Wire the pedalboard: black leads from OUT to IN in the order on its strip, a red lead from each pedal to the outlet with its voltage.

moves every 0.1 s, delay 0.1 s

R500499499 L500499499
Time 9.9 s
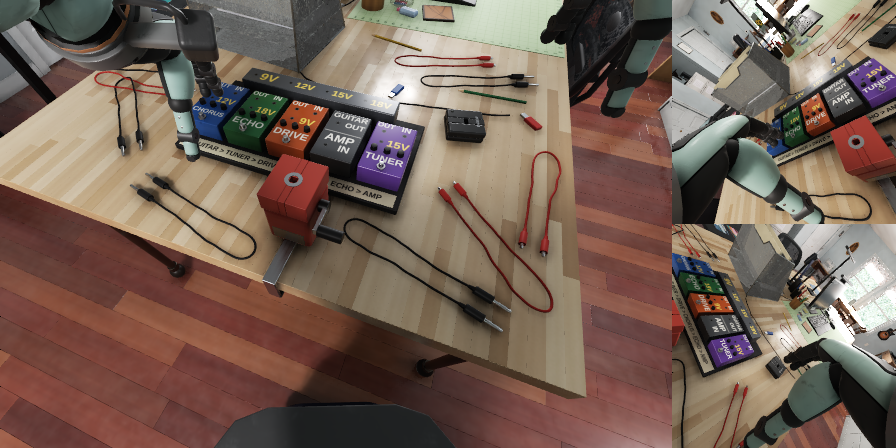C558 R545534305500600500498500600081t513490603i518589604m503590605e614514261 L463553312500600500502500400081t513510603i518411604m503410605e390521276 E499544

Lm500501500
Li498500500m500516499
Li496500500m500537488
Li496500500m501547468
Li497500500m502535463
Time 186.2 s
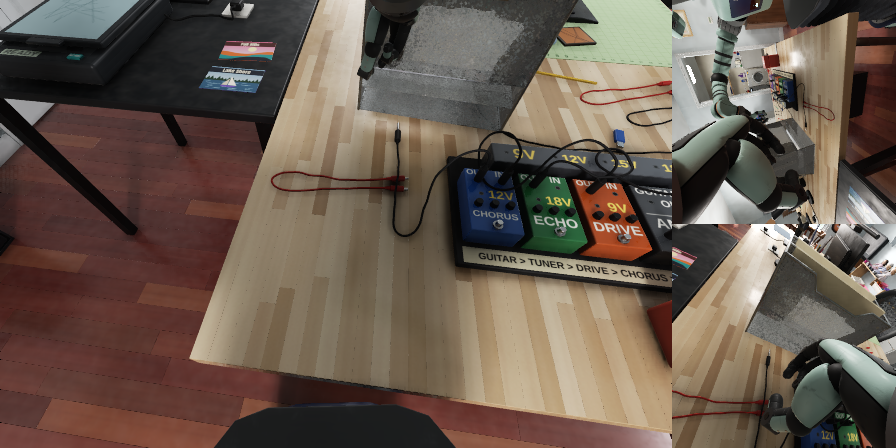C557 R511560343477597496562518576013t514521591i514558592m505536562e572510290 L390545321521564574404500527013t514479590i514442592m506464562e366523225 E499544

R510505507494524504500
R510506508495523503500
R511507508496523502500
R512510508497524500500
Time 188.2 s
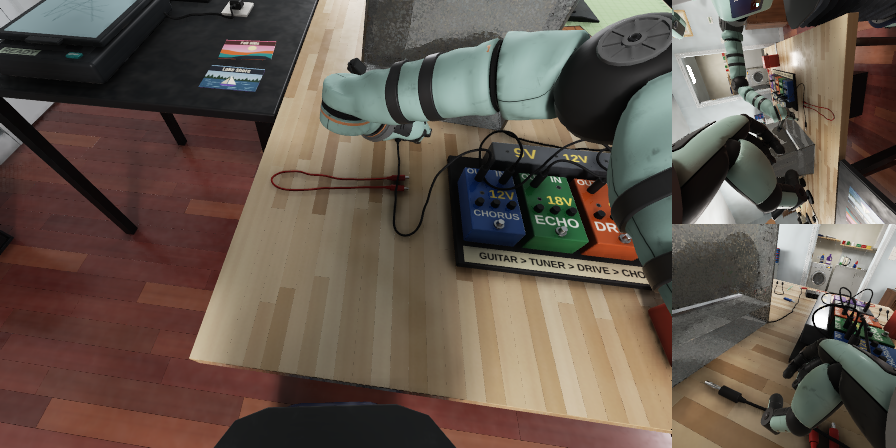C558 R530604362509583556599500484013t514521591i514558592m505536562e554536300 L390545321521564574404500527013t514479590i514442592m506464562e367523225 E499544

R501498498
hold
R501499499
R502501503
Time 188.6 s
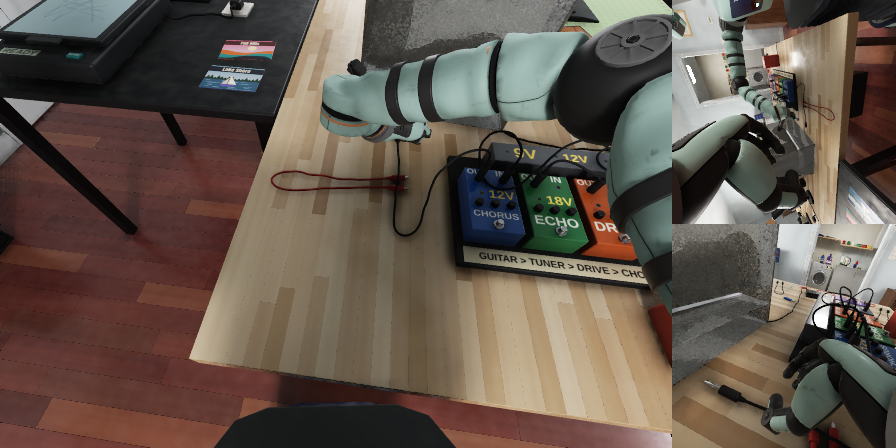C558 R530604362509583555599500484013t514521591i514558592m505536562e554536300 L390545321521564574404500527013t514479590i514442592m506464562e366523225 E499544

R503504507
R504509513
R504513519
R505515522
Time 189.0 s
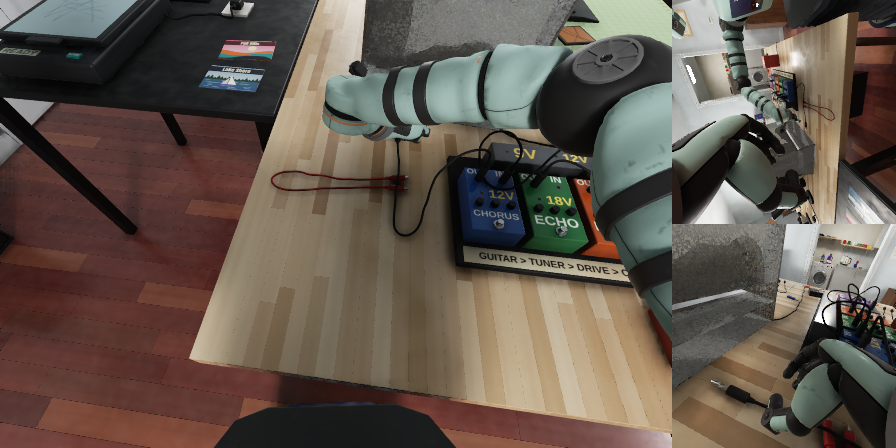C558 R531607367509583555599500484013t514521591i514558592m505536562e552540300 L390545321521564574404500527013t514479590i514442592m506464562e366523225 E499544

R505515522501501500500
R504515518
R503514513
R503512507
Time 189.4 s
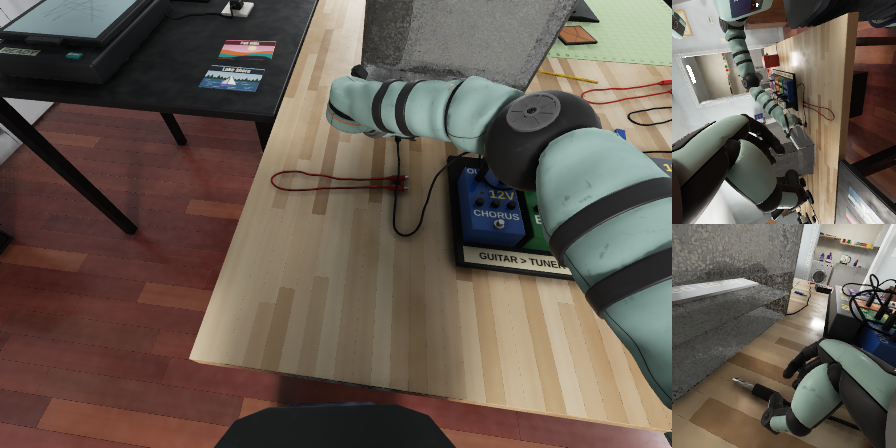C558 R533616377510583555599500483013t514521591i514558592m505536562e543553299 L390545321521564574404500527013t514479590i514442592m506464562e367523225 E499544

R502510502
R501507500
R502504499
R501502498
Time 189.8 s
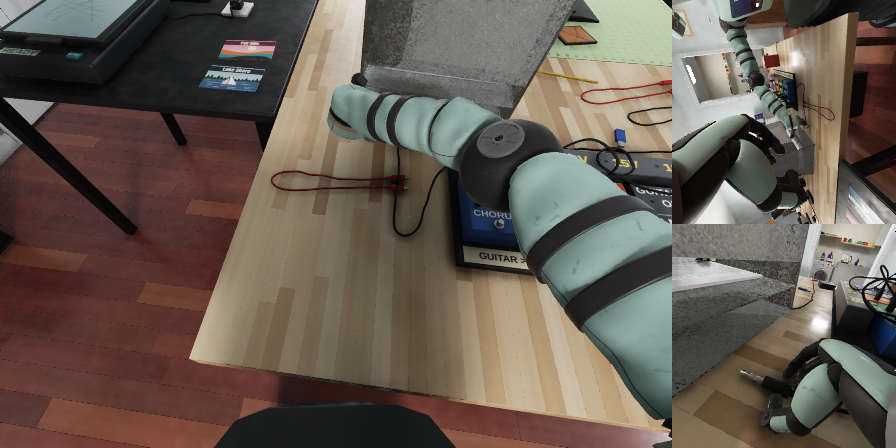C558 R533619378510583555599500483013t514521591i514558592m505536562e541557298 L390545321521564574404500527013t514479590i514442592m506464562e366523225 E499544

hold
hold
Rt500503500i500497500
Rt500505500i500495500
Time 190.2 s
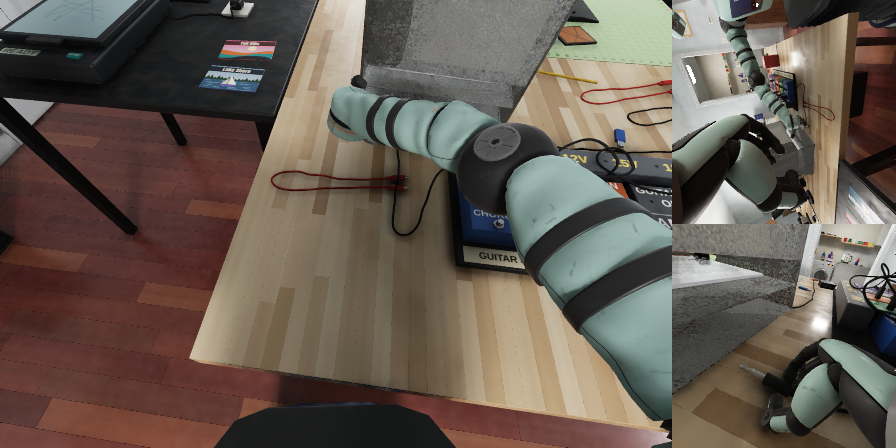C558 R533620378510583556599500483013t514521591i514558592m505536562e540558298 L390545321521564574404500527013t514479590i514442592m506464562e367523225 E499544

Ri500495500
Ri501495500
Rt500497500i501495500
Ri501495500
